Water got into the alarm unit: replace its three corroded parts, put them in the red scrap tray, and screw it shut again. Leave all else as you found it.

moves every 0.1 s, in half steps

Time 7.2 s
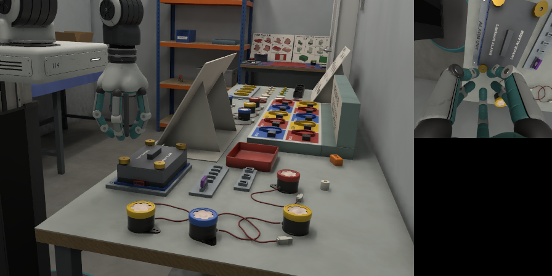C516 R457560467500600500553500415034t500475647i524493646m514520647r486520647l476493646e415410497

hold
R498504499500518500500
R498508499500538500500
R497510501500562500500
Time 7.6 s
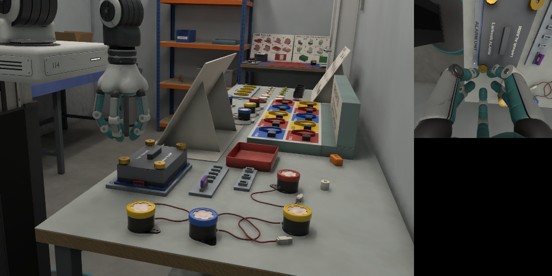C516 R457561467500600500541500409034t500475647i524493646m514520647r486520647l476493646e416410496

R499510502500580500500
R499508502500596500500
R498508499500604500500
R497506501500608500500
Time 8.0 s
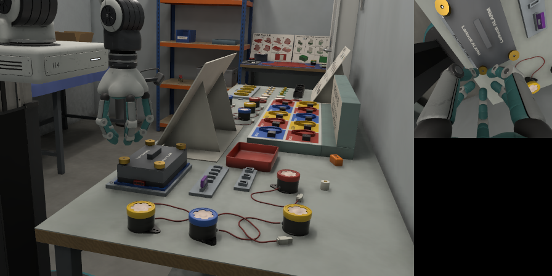C516 R457563467499600500476500403034t500475647i524493646m514520647r486520647l476493646e418411495

R497506501500610500500
R497508501500610500500
R497508501498608499500
R497508501498604499500
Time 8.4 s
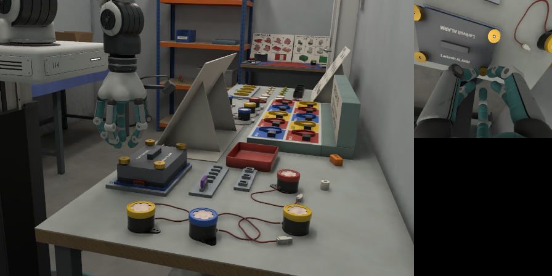C516 R457565467499600500413500450034t500475647i524493647m514520647r486520647l476493646e419412494

R497508501500598500500
R498514499500580500500
R498518499500556500500
R497526501500528500500
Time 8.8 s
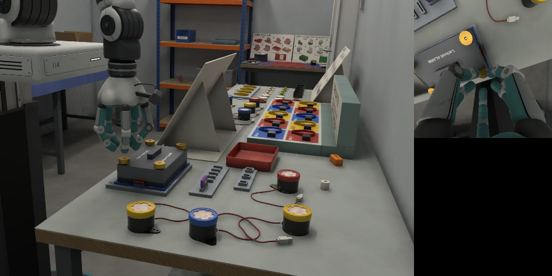C516 R457568467499600500400499506034t500475647i524493647m514520647r486520647l476493646e422413492

R500528500498510499500
R500518500
hold
R497500501
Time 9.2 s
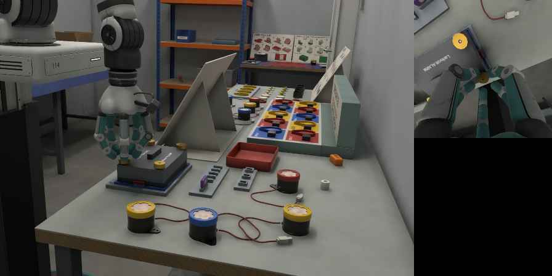C516 R457572467500600500401500511034t500475647i524493647m514520647r486520647l476493646e425415490

hold
hold
R498500499
R498502499500498500500
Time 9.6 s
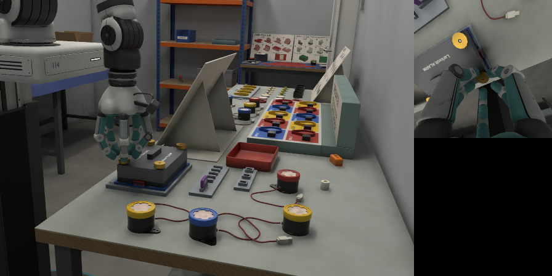C516 R457573467500600500401500511034t500475647i524493647m514520647r486520647l476493646e425416490

R498504499
R498506499
R498506499
R497506501
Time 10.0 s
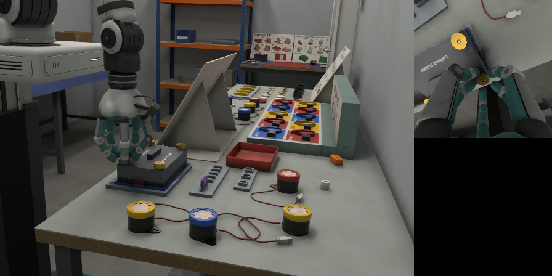C516 R457574467500600500400500510034t500475647i524493647m514520647r486520647l476493646e426416489

R497506501
R497506501
R498506499
R498506499
